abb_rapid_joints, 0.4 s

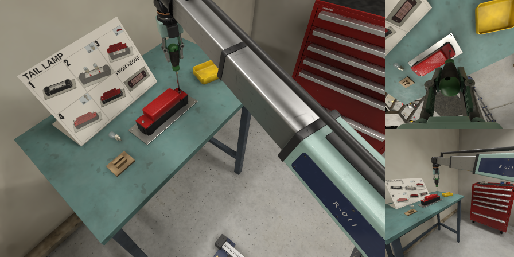R joints 16 101 199 199 0 -101 -167, 860 -238 227, 0 0 -100, -49 -87 0, 32. Torso joints 667. Base. Camera 298 238 733, 46 -43 -78, -74 -67 -7
MoveAbsJ [16.4,100.6,199.2,199.2,0.1,-100.7,-167.1], vmax, fine, tool0;
g_MoveTo 32.4;
Set_torso [667.1];
Set_base [0.0,0.0,0.0];

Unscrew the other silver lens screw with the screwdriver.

MoveAbsJ [14.8,102.7,198.6,198.6,0.1,-102.6,-128.3], vmax, fine, tool0;
g_MoveTo 18.3;
Set_base [-0.1,0.0,0.0];
